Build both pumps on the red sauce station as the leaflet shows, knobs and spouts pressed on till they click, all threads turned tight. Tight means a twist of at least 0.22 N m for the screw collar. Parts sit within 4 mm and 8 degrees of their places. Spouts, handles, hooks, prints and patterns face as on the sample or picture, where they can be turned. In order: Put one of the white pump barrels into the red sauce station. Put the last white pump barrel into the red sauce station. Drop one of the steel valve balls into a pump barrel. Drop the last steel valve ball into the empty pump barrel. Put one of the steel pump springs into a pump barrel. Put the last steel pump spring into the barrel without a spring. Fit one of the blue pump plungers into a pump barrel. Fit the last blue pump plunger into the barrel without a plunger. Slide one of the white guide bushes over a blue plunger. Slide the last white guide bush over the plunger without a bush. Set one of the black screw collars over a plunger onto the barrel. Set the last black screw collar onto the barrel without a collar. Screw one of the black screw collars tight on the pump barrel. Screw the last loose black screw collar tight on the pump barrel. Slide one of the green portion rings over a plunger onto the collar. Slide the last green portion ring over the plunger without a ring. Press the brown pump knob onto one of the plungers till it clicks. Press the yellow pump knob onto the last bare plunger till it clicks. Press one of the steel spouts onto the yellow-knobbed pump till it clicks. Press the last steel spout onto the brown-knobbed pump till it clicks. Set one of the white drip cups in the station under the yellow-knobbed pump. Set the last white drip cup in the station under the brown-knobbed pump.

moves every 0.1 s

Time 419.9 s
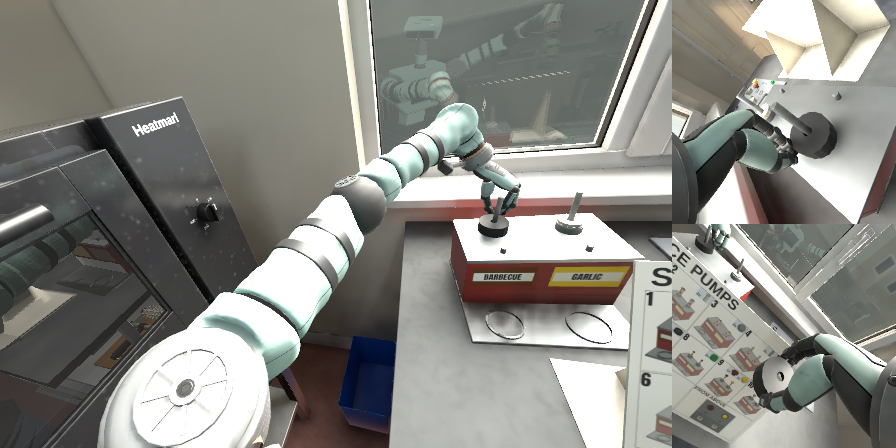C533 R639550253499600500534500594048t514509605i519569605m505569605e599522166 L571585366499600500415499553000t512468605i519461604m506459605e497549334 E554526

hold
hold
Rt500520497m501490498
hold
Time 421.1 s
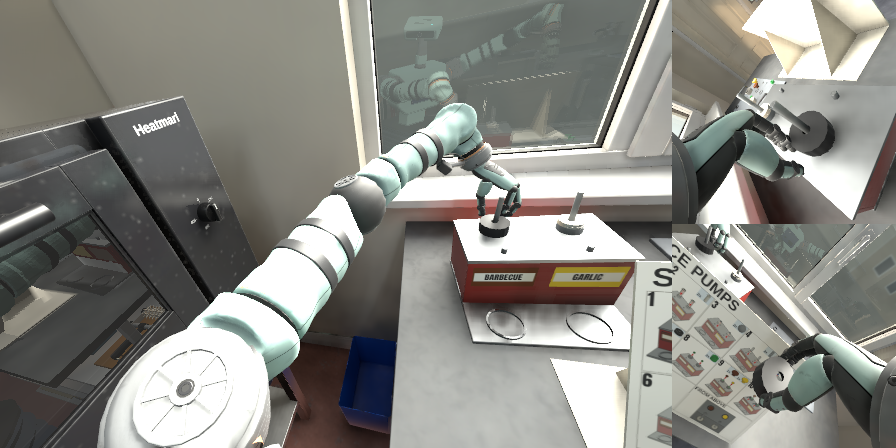C533 R639549253499600500534500594048t514509605i519569606m506569605e600522166 L570585366498600500415499553020t512482606i519455605m507443608e497549334 E554526

Rt499520497i499490499 Lt501514498i503458497m499483497
Li501455495m499492498
Li502453492
Lt501500500i500483496
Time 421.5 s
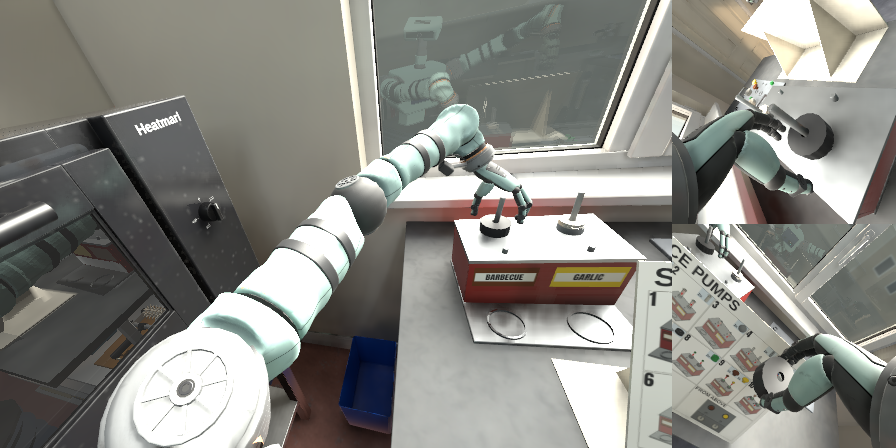C533 R640550253499600501534500594048t512509605i519569605m506569606e600523167 L571585365498600500416499554073t513501604i520410602m505421605e497550335 E554526

Li500507502
Li500514505
Li500512504
hold
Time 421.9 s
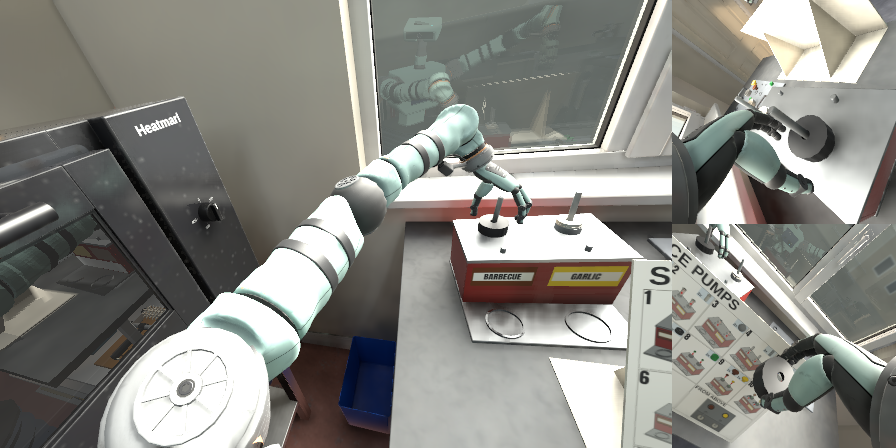C532 R639549253499600501534500594048t512509605i519569605m506569606e600523168 L571585365499600500416499554070t513501604i520416604m505420605e497550335 E554526

hold
hold
L498498497
hold
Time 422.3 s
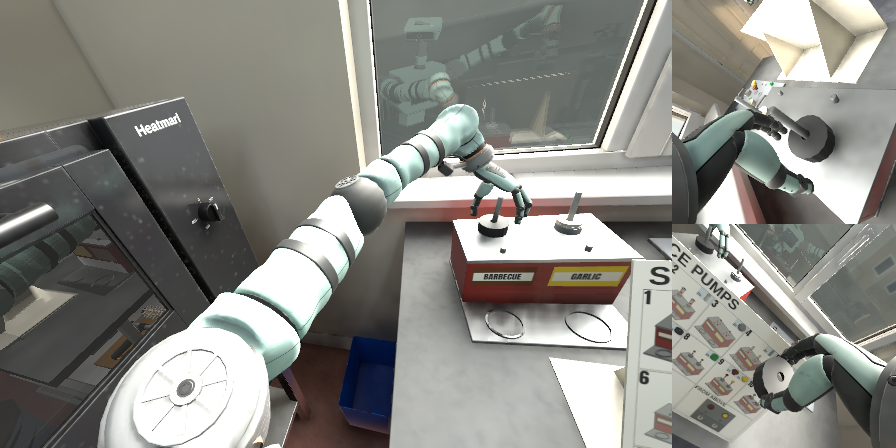C532 R639550253499600501534500594048t512509605i519569605m506569606e600523168 L571585365498600500416499554068t513501604i520420605m505420605e497550335 E554526

Rt502520497 L496499497
L495499494
L494498491
L492498490
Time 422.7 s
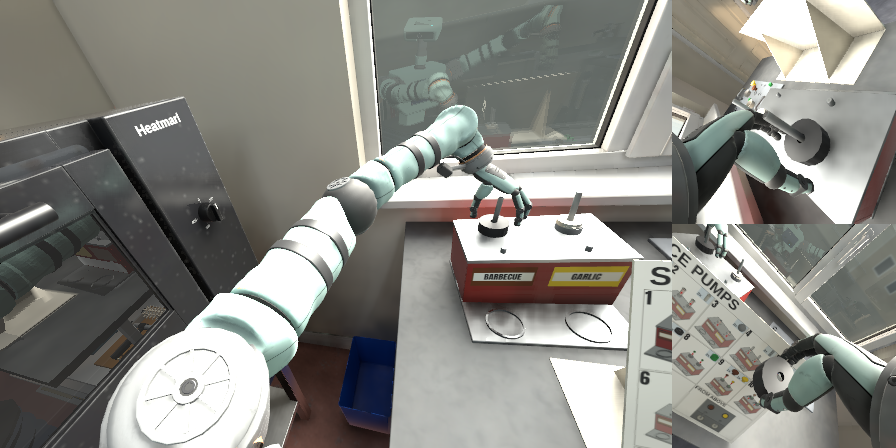C532 R640550253499600501534500594048t512509605i519569605m506569606e600523167 L570585364498600500416499554068t513501604i520420605m505420605e493551337 E554526

L492499489
L492498489
L493498491
L494498493500499500500t499498500i500501500m500502500
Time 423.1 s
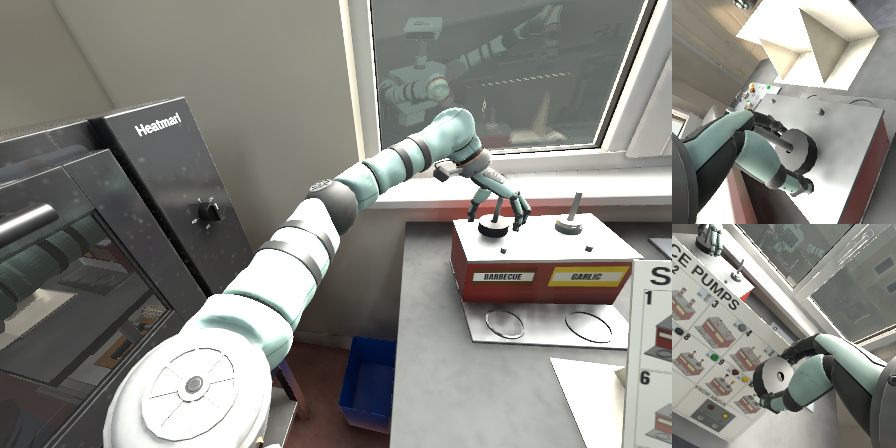C532 R640549253499600501534500594048t513509605i519569605m506569606e600523168 L567585360499600500416499554068t513501604i520420605m505420605e486552340 E554526

L496499495500486499500t500496500i500502500
L498499498500469498500t500499500i500501500
L498498499500460499500t500499500i500501500
L498498499500456499500
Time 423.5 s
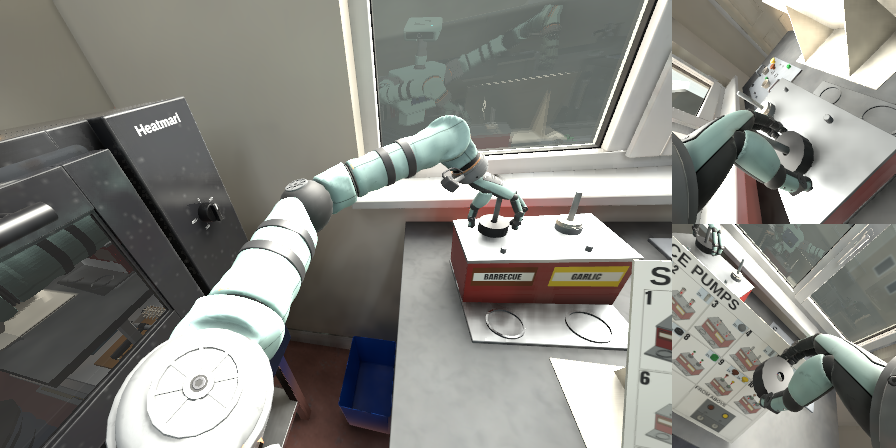C532 R640549253499600501534500594048t513509605i519569605m506569606e600523167 L566585359499600500401499517065t513499604i520421605m505422605e474550343 E554526

L499498498500455499500
L500499498500456499500
L500498499500470499500
L500498500500488500500
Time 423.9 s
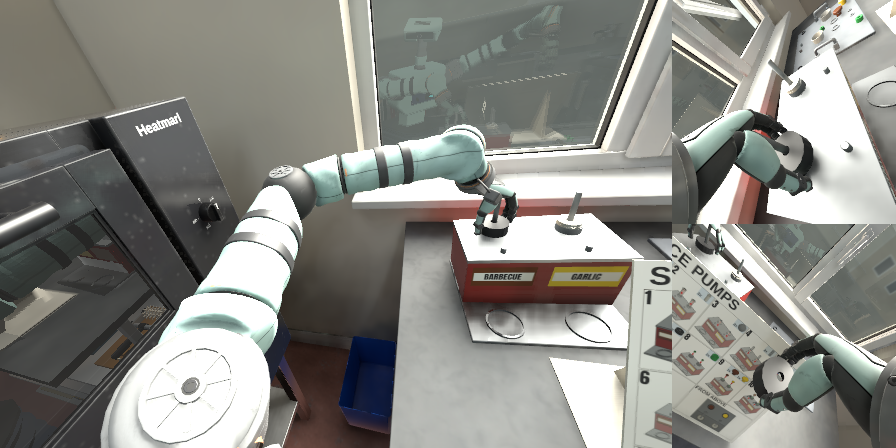C532 R640550254499600501534500594048t513509605i519569605m506569606e600523168 L566585358501600500409501459064t513499604i520422605m505422605e470544343 E554526

hold
hold
Lt500498500i500501500m500502500
L500498500500499500500t500495500i500505500m500505500
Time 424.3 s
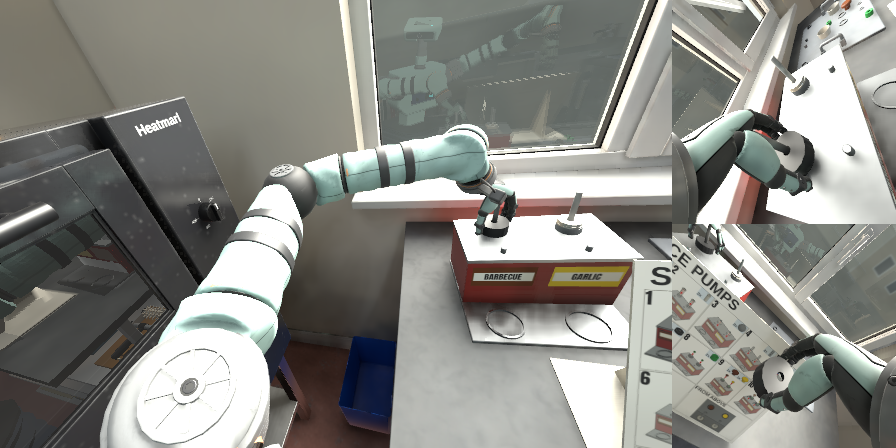C532 R640550254499600501534500594048t513509605i519569605m506569606e600523168 L566585358500600500410500457064t513499604i520422605m505422605e471544343 E554526

L500498500500500500500t500495500m500505500
Lt500495500i500505500m500505500
Lt500495500i500505500m500505500
Lt500495500i500505500m500505500
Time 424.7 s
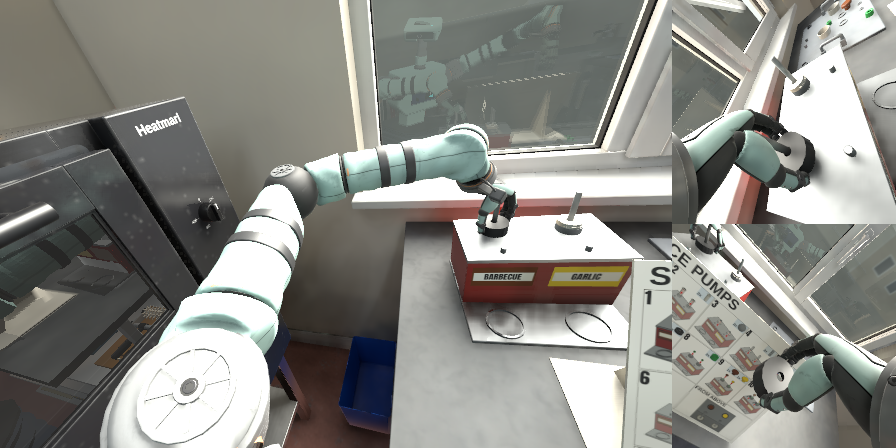C532 R640550254499600501534500594048t513509605i519569605m506569606e600523168 L567585359500600500410500457052t513493604i519428605m505429605e471544343 E554526

Lt499500500i501505500m500505500
L499499499500501500500t500497500i500501500m500501500
Lt500488499i500505500m500505499
Lt501479497i499509499m500508498
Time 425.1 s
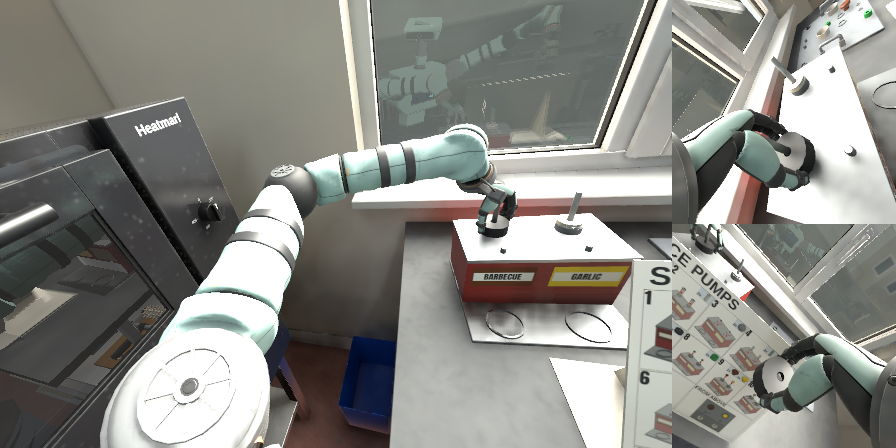C532 R640550254499600501534500594048t513509605i519569605m506569606e600523168 L567585359500600500409500458049t513492604i520430605m505430605e471544343 E554526

L499498499500505500500t501477496i499510499m500510498
L499498499500511500500t501477496i499512499m500512498
L499498499500513499500t500477496e501501500
L500498499500514499500i500513499
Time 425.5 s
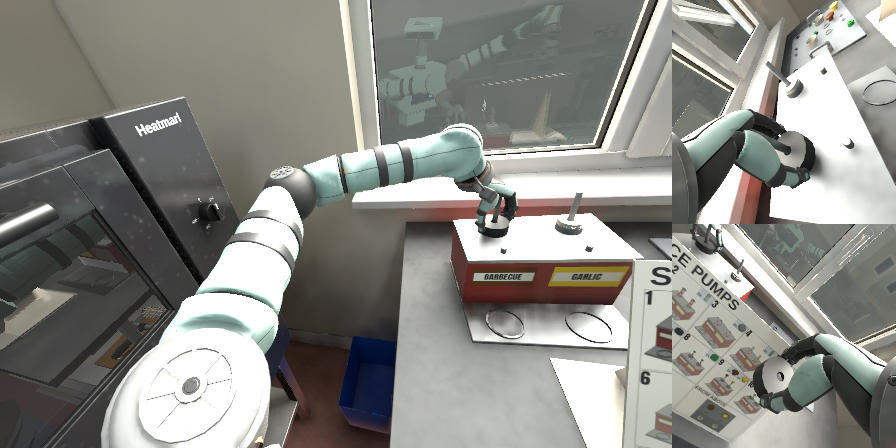C532 R640550254499600501534500594048t513509605i519569605m506569606e600523167 L566585359500600500405500470047t516490604i519430605m504432605e470544343 E554526

L500498498500514500500t497477496
L500498497500513500500
L500498497500509500500t492477496
hold
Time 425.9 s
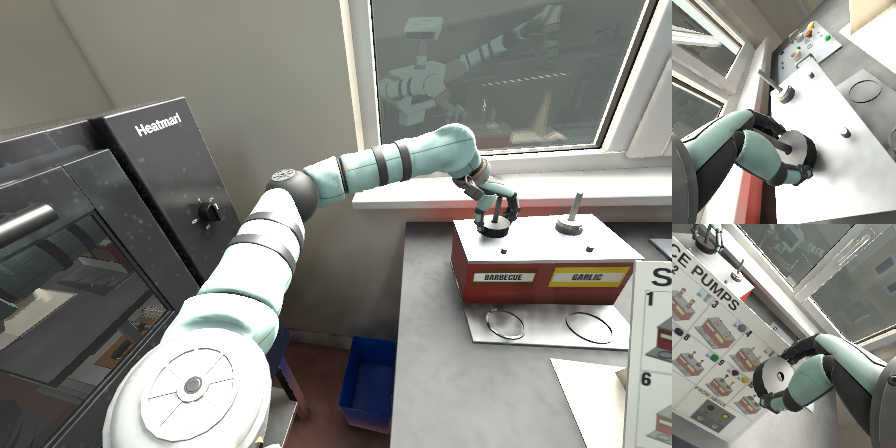C533 R640550254499600501534500594048t513509605i519569605m506569606e600523167 L567585359500600500401500485046t520490604i519430605m504433605e471546343 E554526

Lt490477496m502509498
hold
Lt492483497i500510499m501507498
Lt497494500i500503500m501502500
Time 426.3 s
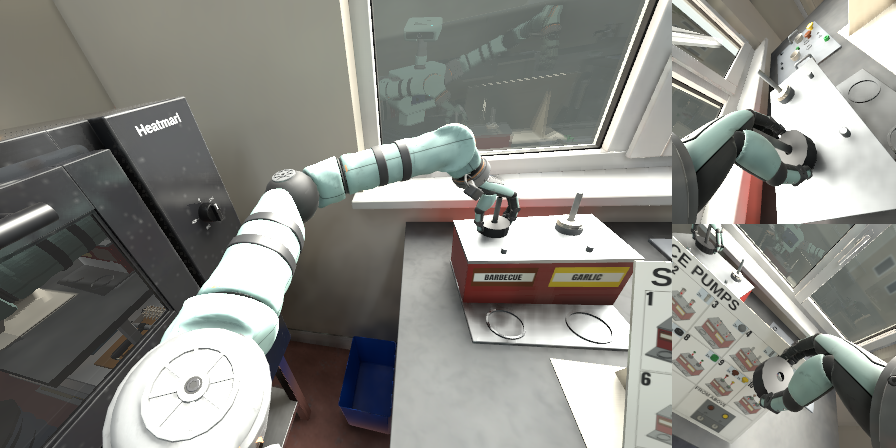C532 R640550254499600501534500594048t513509605i519569605m506569606e600523167 L567585359500600500401500485046t519490605i519430605m504433605e471546343 E554526

Lt501500500i500499500m500499500
Lt500501500i500499500m500499500
L499498497t500501500i500498500m500498500
Lt500502500i500498500m500498500
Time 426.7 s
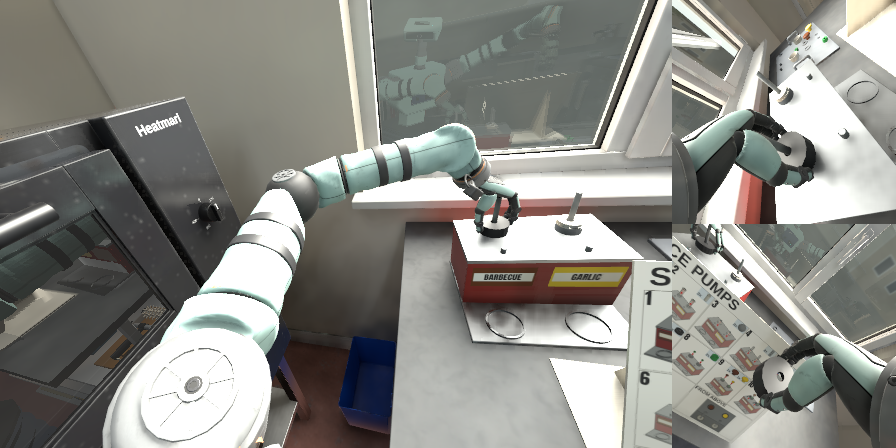C532 R640550254499600501534500594048t513509605i519569605m506569606e600523168 L567585359500600500401500486050t519492605i519429605m503431605e471546343 E554526

Lt499506500i500494500m500494500
Lt497507500i501493500m501491500
Lt495505500i501496500m502493500
Li501500500m502497500
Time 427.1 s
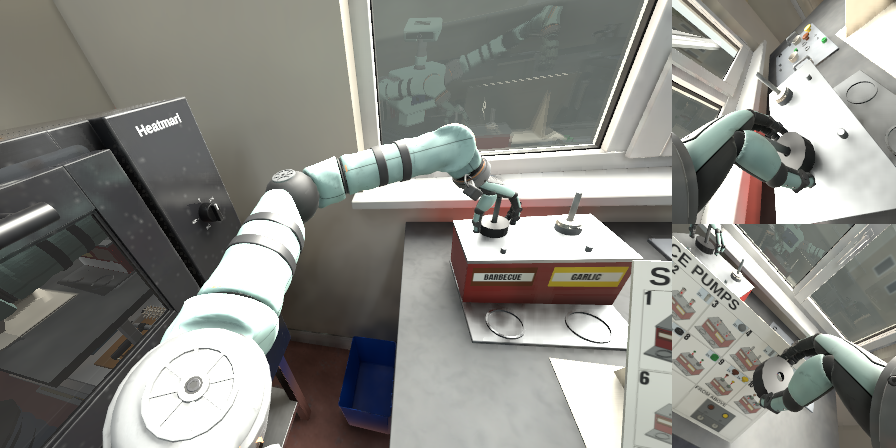C532 R640550254499600501534500594048t513509605i519569605m506569606e600523168 L567585359500600500401500487062t517498605i519422606m504424605e471546343 E554526

Lt497500500
Lt498500500
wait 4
L500498499
hold
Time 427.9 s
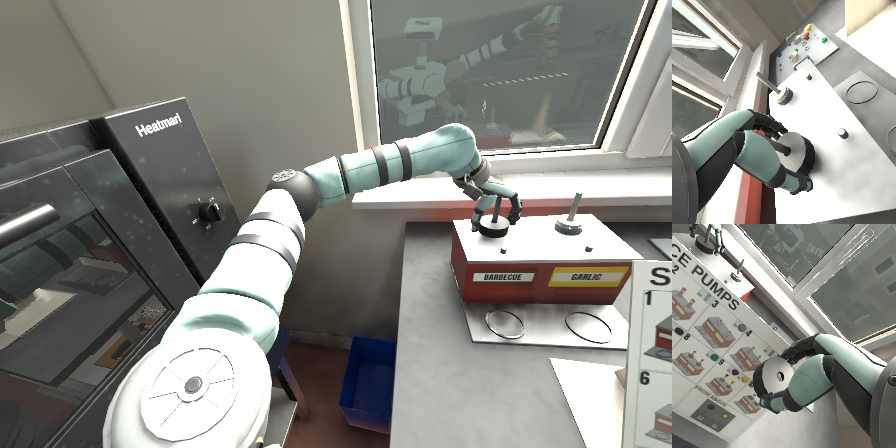C532 R640550254499600501534500594048t513509605i519569605m506569606e600523168 L567585359500600500401500487064t513499605i520423605m505422605e471546343 E554526

hold
hold
R501494499500496500500 L499487499
R504489498500492500500 L499473499
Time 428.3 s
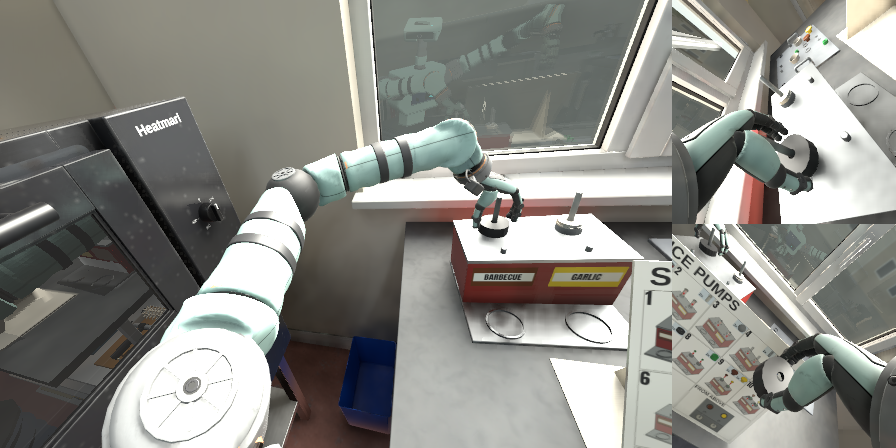C532 R640548253499600501530500595048t513509605i519569605m506569606e600523168 L567582359500600500401500487064t513499605i520423605m505422605e471545343 E554526

R507485497500488499500 L499462499
R509483497500486499500 L500456498t499498500i500502500m500503500
R508484497500488499500 L505459496t499493500i500508500m500508500
R505488498500491499500 L512466492500498500500t500489500i500511500m500512500
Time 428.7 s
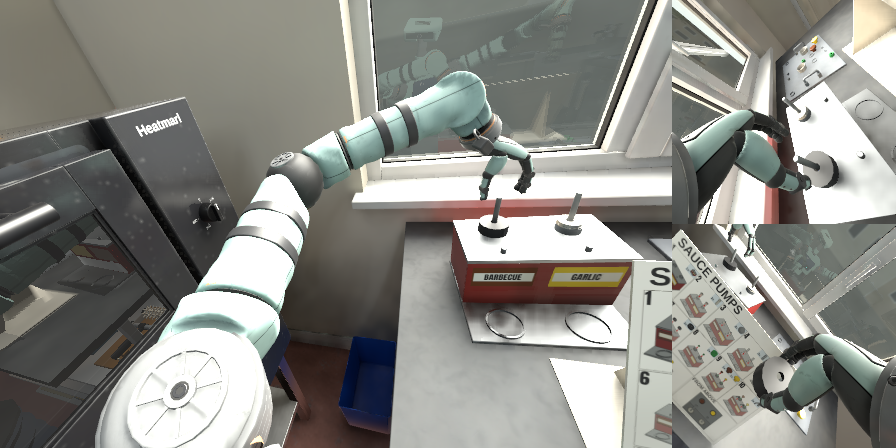C532 R644542253500600500512500599048t513509605i519569605m506569606e601523175 L569565358500600500401500487055t512495605i520428606m505427605e474538342 E554526

L524472486500495500500t500489500i500511500m500512500
R500497499 L535476480500492500500t500490500i500504500m500505500
R500498498500500500500 L541480476501492500500t500497500i500504500m500504500
L543482475501493500500t500497500
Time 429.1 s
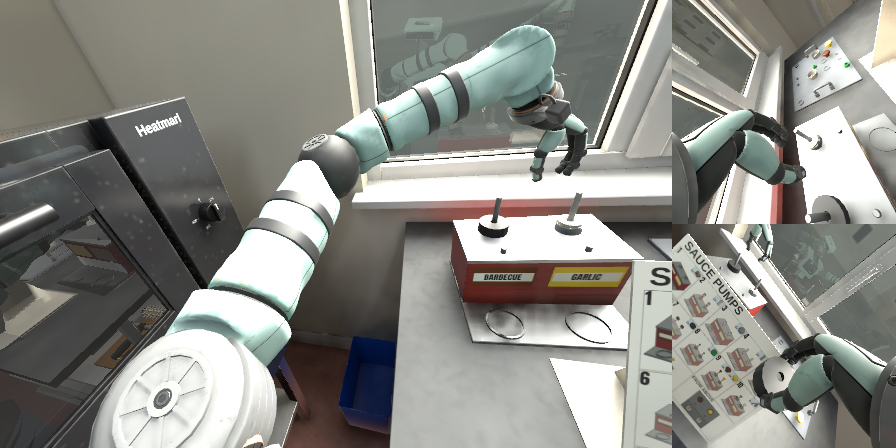C532 R645541253500600500509500600048t513509605i519569605m506569606e600523177 L584555349500600500403500476037t513486605i520436606m505436605e489533336 E554526

L543484476501492500500t500499500
L540486477501492499500t500492499i500505499m500505499
L532489481501494499500t500499500i500501500m500501500
Rt503520497i500490499m499490498 L523492486500496499500
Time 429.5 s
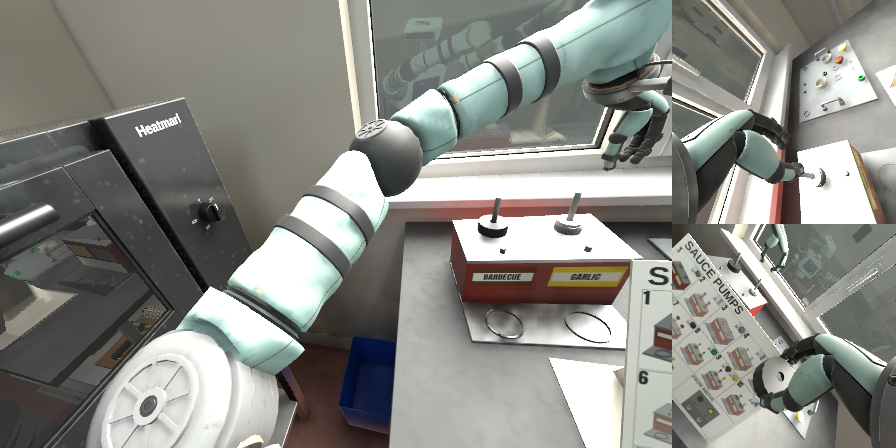C532 R645541253500600500509500600048t513509605i519569605m506569606e600523177 L599550341499600500406499467030t513482604i520439605m505439605e507528324 E554526

L511495493500498499500m500498500
L502498498i500499500
hold
hold
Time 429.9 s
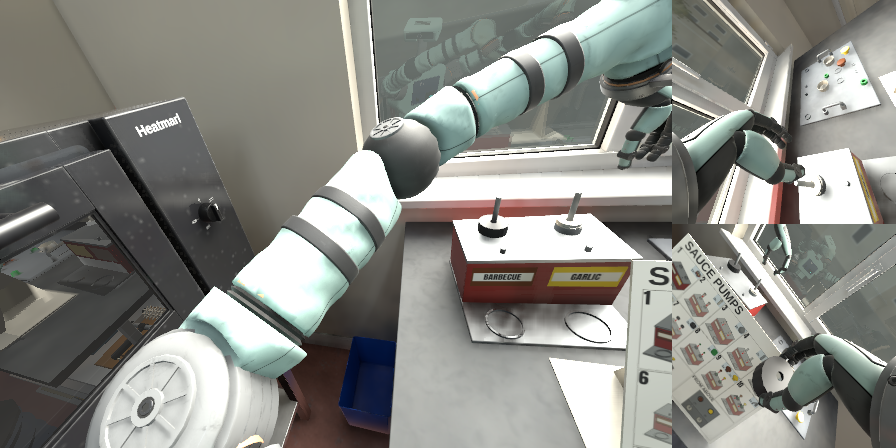C532 R645541253500600500509500600048t514509605i520569606m505568606e600523177 L603550339500600500406500466034t513484605i520438605m505438605e511528320 E554526

hold
Rt500520497
hold
L497499499
hold
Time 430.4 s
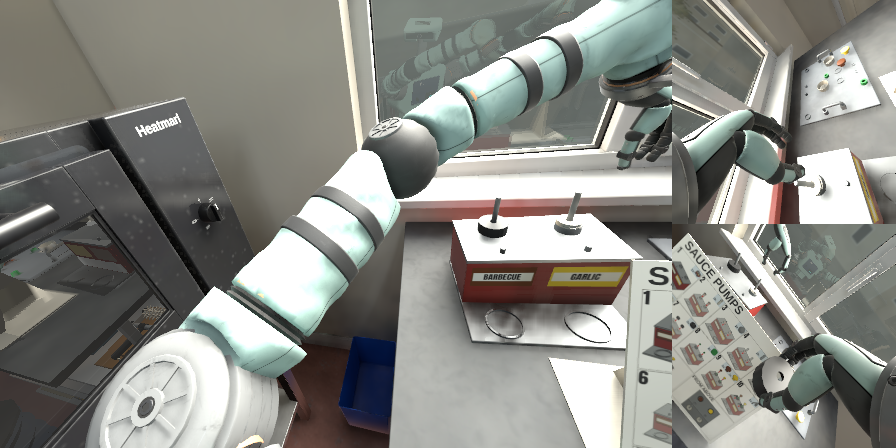C532 R645541253500600500509500600048t514509605i520569606m505569606e600523177 L603550339500600500406500466034t513484605i520438605m505437605e511528320 E554526

hold
hold
B500500503
B502498512
B504497524
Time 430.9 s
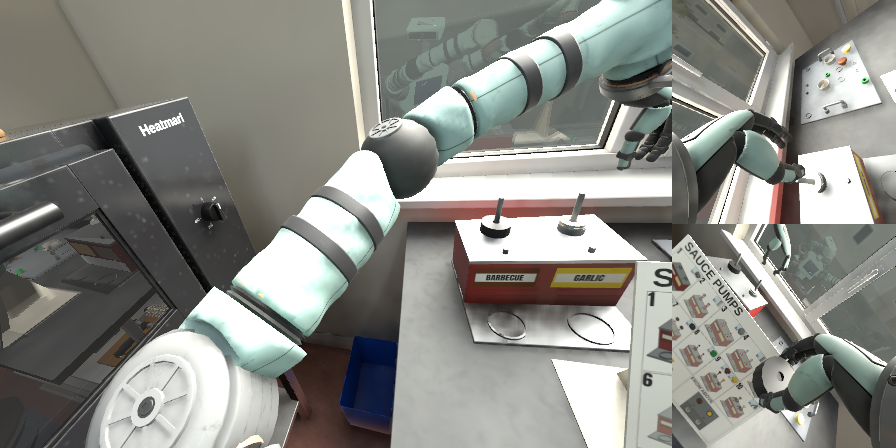C532 R645541253500600500509500600048t514509605i520569606m505569606e601523178 L603550339500600500406500466034t513484605i520438605m505437605e510528321 E554526

B506495536
B508494547
B510493557
B512492565
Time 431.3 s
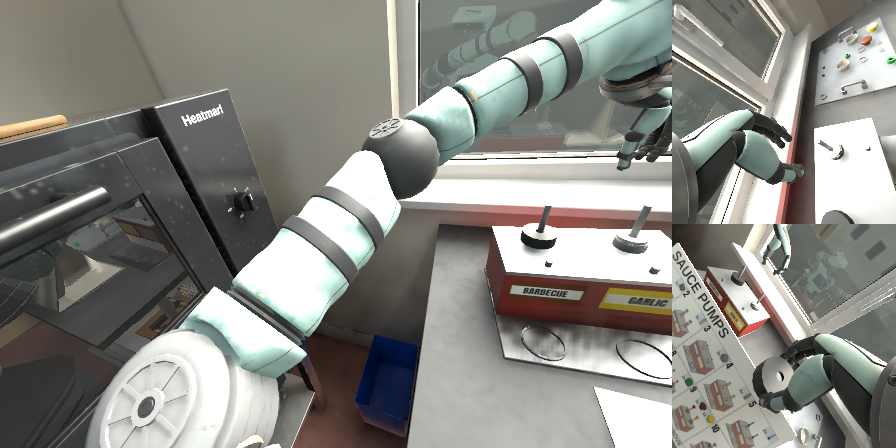C532 R645541253500600500509500600048t514509605i520569606m505569606e600523177 L603550340500600500406500466034t513484605i520438605m505437605e511528321 E554526

B513491570
Rt499520497 B513491573
B513491575
B513491575
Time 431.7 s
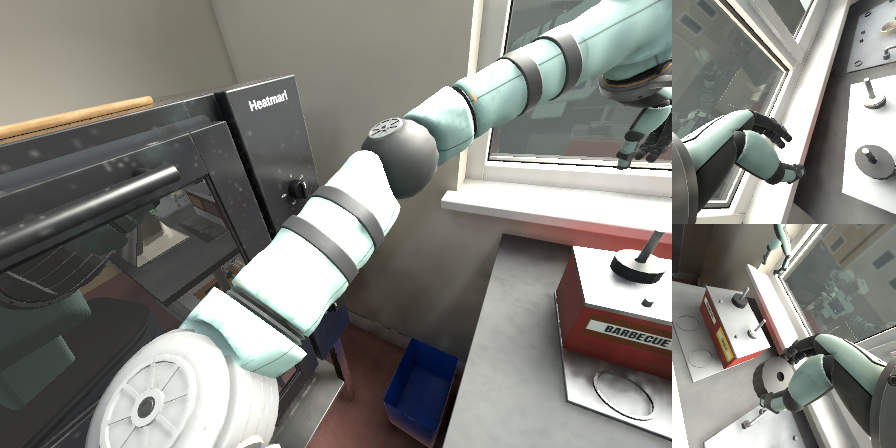C532 R645541253500600500509500600048t513509605i520569606m505569606e602523181 L603550339500600500406500466034t513484605i520438605m505437605e508528322 E554526

R497498500 B512492571
B511492565
B510493557
B508494548
